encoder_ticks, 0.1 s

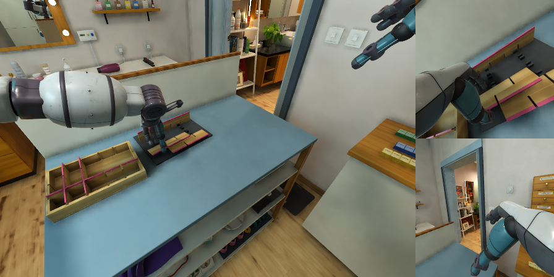R joints 80 53 -12 133 42 -91 77, 680 -278 1328, 62 38 -69, 77 -48 42, 119, tips 21 -14 152, 30 130 154, 6 130 155. L joints 124 50 -112 101 64 -80 106, 768 295 895, -12 -12 -99, -65 -74 17, 66, tips 21 -15 153, 30 -101 155, 5 -101 154. Torso joints 434. Base. Camera 222 11 1398, 77 10 -63, 13 -99 0
2962,2647,1908,3560,2524,1015,2926,119,21,-14,152,30,130,154,6,130,155,3463,2613,779,3200,2777,1143,3251,66,21,-15,153,30,-101,155,5,-101,154,434,0,0,2048

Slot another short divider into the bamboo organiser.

2962,2647,1908,3560,2524,1015,2926,119,21,-14,152,30,130,154,6,130,155,3461,2612,777,3202,2770,1143,3256,66,21,-14,153,30,-101,155,5,-101,154,434,0,0,2048
